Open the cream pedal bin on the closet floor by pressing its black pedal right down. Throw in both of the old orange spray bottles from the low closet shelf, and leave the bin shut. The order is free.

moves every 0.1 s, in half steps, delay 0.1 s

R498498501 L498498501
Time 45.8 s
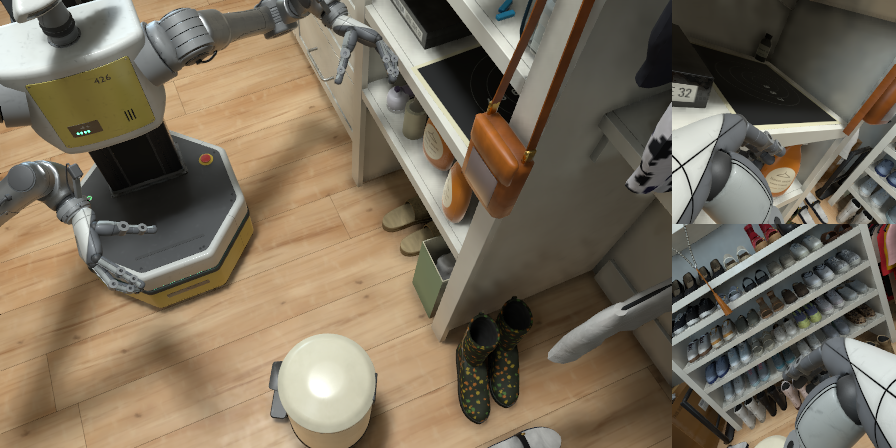C561 R407755376589546496492506400104t509490633i525612635m507613635r489613631e294745358 L517747484503551414400498496104t509510633i525388635m506387635r489387631e457784577

Rt501505501i500504499m500501500
Rt504527505i501516493m500510499r500504499
Rt511565500i503531482m499525495r498513496
Rt517592479i504536474m499537487r495532484
Rt517583465i503525479m498538478r494532482
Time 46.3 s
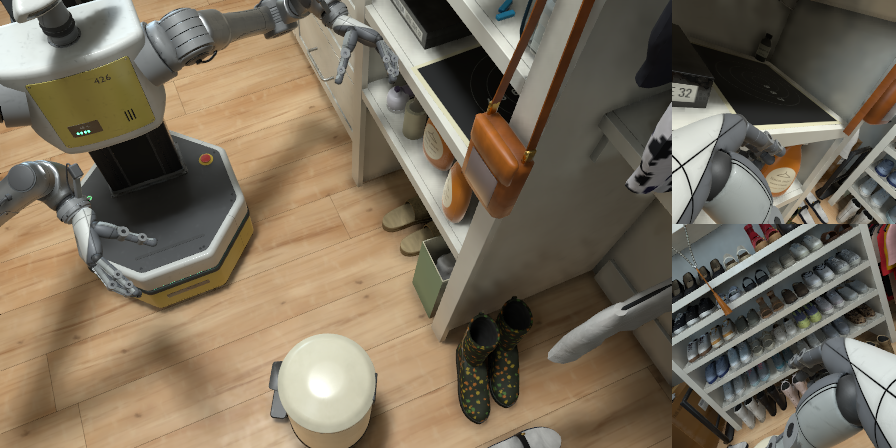C561 R407755376589546496492506400072t519552634i528642618m506639630r486630626e294745358 L517747484503551414400498496104t509510633i525388635m506387635r489387631e457784577

Rt511550469i501511489m499521486r495527479
Rt504519485i500504495m499510491r497510491
Rt501506495i498500500m500502498
Rt499495500i492477518m499479513r500487511
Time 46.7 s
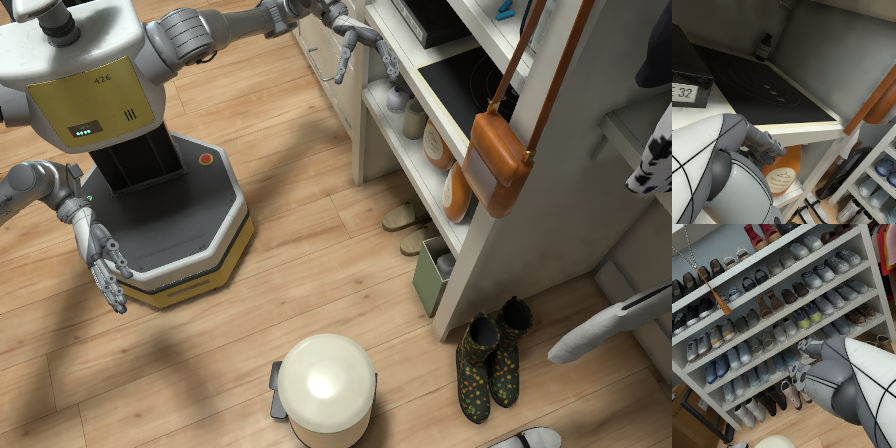C561 R407755376589546496492506401039t529601605i528651610m505662614r481654608e294745358 L517747484503551414400498496104t509510633i525388635m506387635r489387631e457784577

Rt497478496i490440529m499421518r503442522
Rt494457488i493413522m501393481r506402496
Rt494454483i498433506m503418450r507410453
Rt497472481i501459497m502467452r506453444
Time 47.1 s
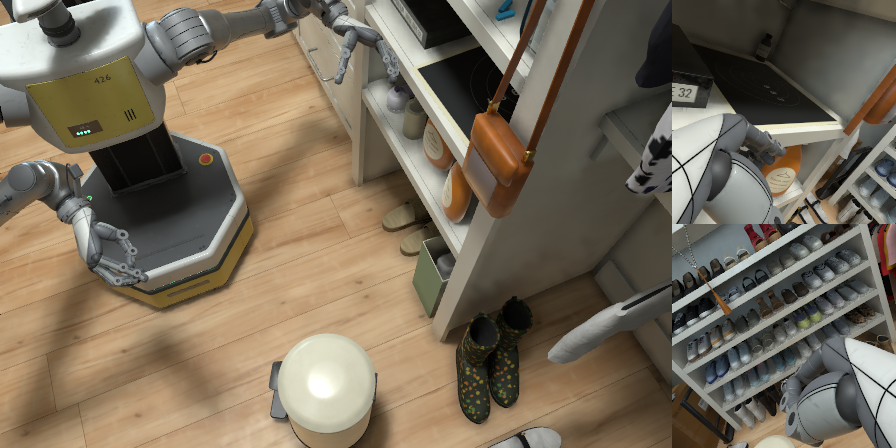C561 R407755376589546496492506401000t523559600i517571639m506552602r487553606e294745358 L517747484503551414400498496104t509510633i525388635m506387635r489387631e457784577

Rt500492489r502490467
Rt500498497m500499494
Rt500498499i501497499r500500497
R500506497498500501500 L491498492498498497500t500498500i500501500m500501500r500502500
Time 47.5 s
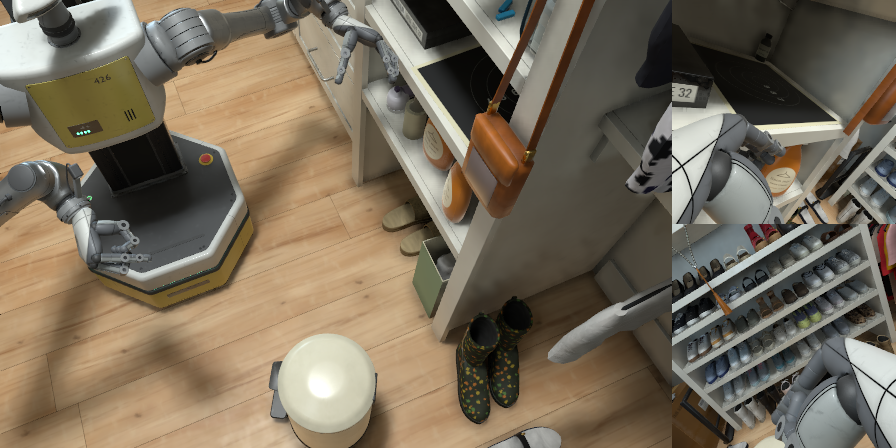C561 R407755376589546496492506401000t523549589i518554635m506547580r489543573e294745358 L517747484503551414400498496104t509510633i525388635m506387635r489387631e457784577

R507518492498498507500t500499498 L482498476492494493500t500493502i500504501m500502500
R516536488494498512500 L479498466483492490500t500499500i500501500
R524550482492498519500 L481498464472494493500t500501500
R532562479491496522500 L485498466465496496500i500499500
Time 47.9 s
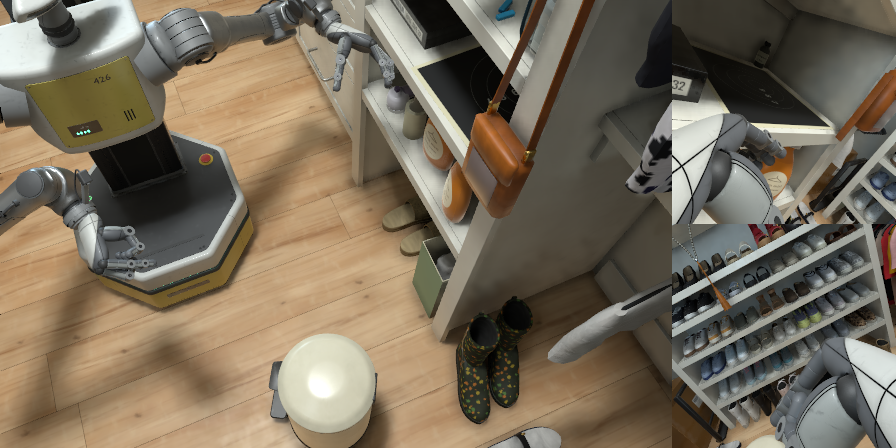C561 R410762373585553495493502400000t523548587i519552635m506547580r489543572e297747358 L514746478509541409400502491101t509507634i525390635m506389635r489389631e455791573

R535570476491494524500 L490496470462496499500
R535574476490494523500 L494496475461498502500
R535574476490494523500 L495496476460500503500
R534574479491494524500 L497496480460502503500
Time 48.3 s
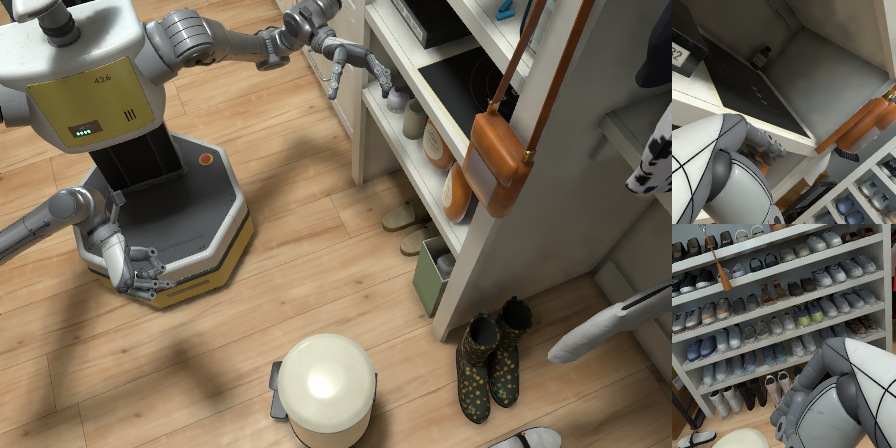C561 R417778368575566494498494400000t523548587i519552635m506547580r489543572e303750357 L513745472510515402401499490103t509508634i525389635m506389635r489389631e449806561

R536576481492492523500 L497496480461502505500
R536576481492492523500 L498496481460502507500
R534576479493492520500 L498496481460504507500
R536576481493492520500 L500496483460504507500
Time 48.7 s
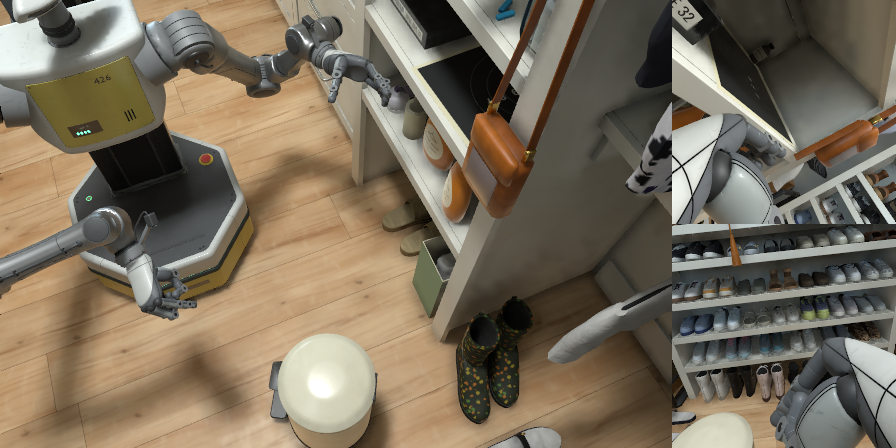C561 R424794364564577494505489401000t523548587i519552635m506547580r489543572e312753358 L513743468508487401401492493103t509508634i525389635m506389635r489389631e443818547

R537576482493494520500 L501496482460504507500
R537576482491494522500 L501494482460504507500e471542414
R538576481493494520500 L501494482462504509500
R537576480493494520500 L501494482462504509500
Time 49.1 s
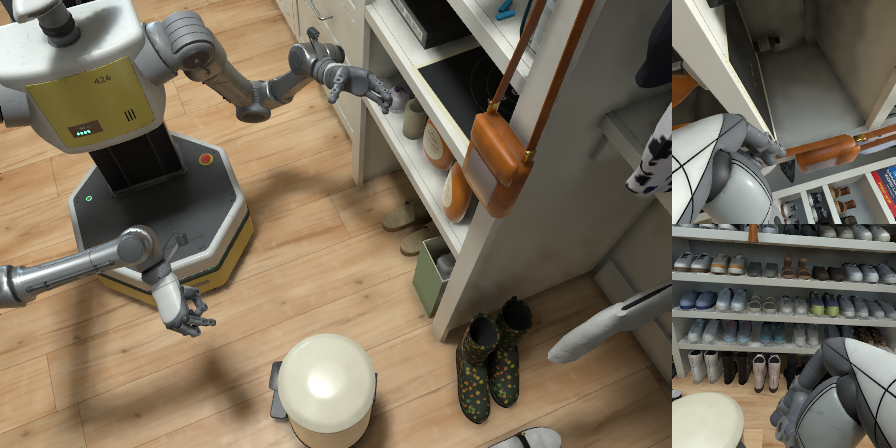C561 R432811360552585493511485402000t523548587i519552635m506547580r489543572e322757360 L513741464507461408401485499103t509508634i525389635m506389635r489389631e437826531

R539574478491494522500 L501494482462504509500
R540572477490494523500 L503494480462504509500
R542570479490494523500 L503492480463506510500e477514450
R537562480492496519500 L503492480463506510500e486506481
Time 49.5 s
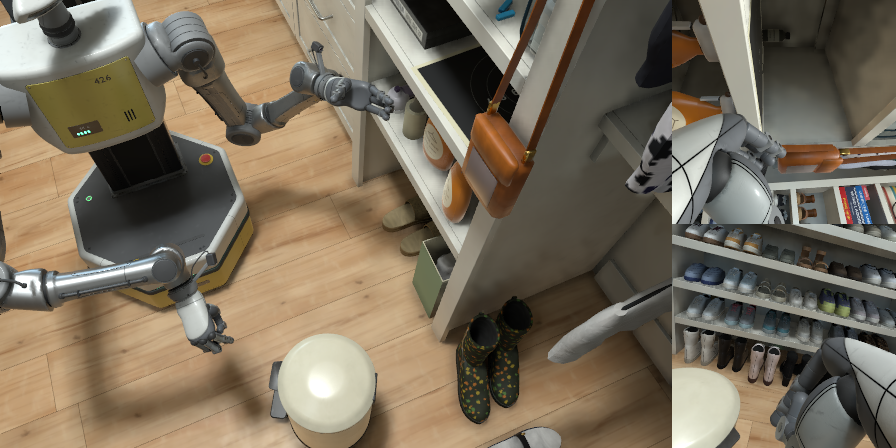C561 R440827355538592490518482403000t523548587i519552635m506547580r489543572e335760364 L514739461507439421403479507103t509508634i525389635m506389635r489389631e431831517

R532552483492498516500 L501492482463506510500e490502500
R523536488493498510500e549500518 L501492482461506512500e496502501
R516522491495500506500e540486513 L503492480461506512500e498502491
R506508495498500504500e525488506 L503492480463506510500
